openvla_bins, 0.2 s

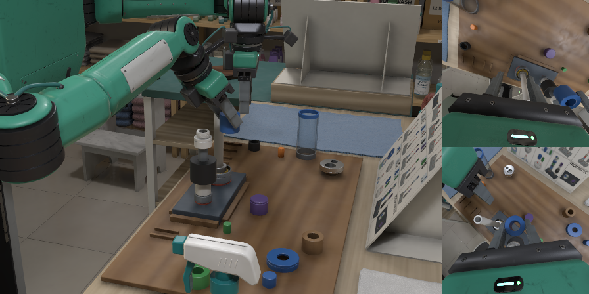R 15 -59 1187, 48 63 61, 55 33 -77, 40. L 53 -94 1301, -1 92 39, -12 38 -92, 52. Base. Camera 619, 1 -92 -39

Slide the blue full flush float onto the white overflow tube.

120 94 150 128 167 144 69 149 134 166 127 123 125 120 128 128 128
